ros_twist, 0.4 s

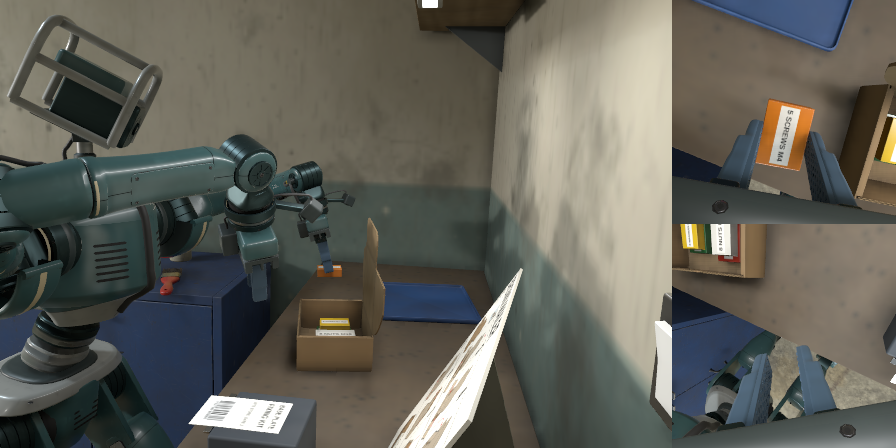R 411 -86 1101, -13 41 -90, 60 -69 -40, 24. L 354 389 1015, 24 10 -97, 38 -93 0, 38. Base. Camera 789 -845 1352, -32 93 -18, 95 33 3

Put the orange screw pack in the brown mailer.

right_twist: {linear: {x: 0.000, y: 0.000, z: 0.000}, angular: {x: 0.00, y: 0.00, z: 0.00}}
right_gripper: {position: 0.024}
left_twist: {linear: {x: 0.113, y: -0.274, z: -0.020}, angular: {x: 0.00, y: 0.00, z: 0.00}}
left_gripper: {position: 0.028}
cmd_vel: {linear: {x: 0.000, y: 0.000}, angular: {z: 0.000}}
